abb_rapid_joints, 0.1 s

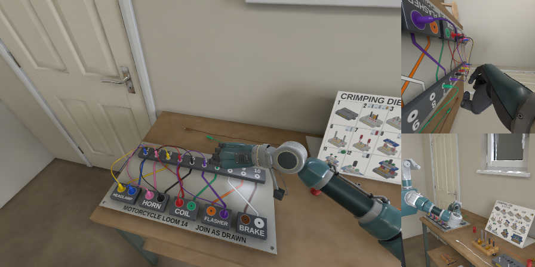R joints 53 45 -63 111 92 -39 -87, 510 40 964, 62 44 -66, -48 87 12, 11, tips 17 28 106, 18 66 108, 6 44 74, -10 40 66, -22 39 59. Torso joints 705. Base. Camera 133 17 1430, 70 18 -69, 24 -97 0
MoveAbsJ [52.6,44.9,-63.4,111.4,92.1,-38.6,-86.5], vmax, fine, tool0;
g_MoveTo 11.5;
Set_thumb [17.2,28.2,106.4];
Set_index [17.6,65.8,107.6];
Set_middle [6.4,43.5,74.2];
Set_ring [-10.0,40.0,65.9];
Set_little [-21.6,38.8,59.5];
Set_torso [704.6];
Set_base [0.0,0.0,0.0];

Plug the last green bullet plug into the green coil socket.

MoveAbsJ [58.7,42.7,-63.8,110.4,89.1,-43.5,-69.7], vmax, fine, tool0;
g_MoveTo 11.4;
Set_thumb [17.3,28.0,106.4];
Set_index [17.7,65.8,107.5];
Set_middle [6.4,43.7,73.7];
Set_ring [-10.1,39.9,65.9];
Set_little [-21.2,39.3,59.1];
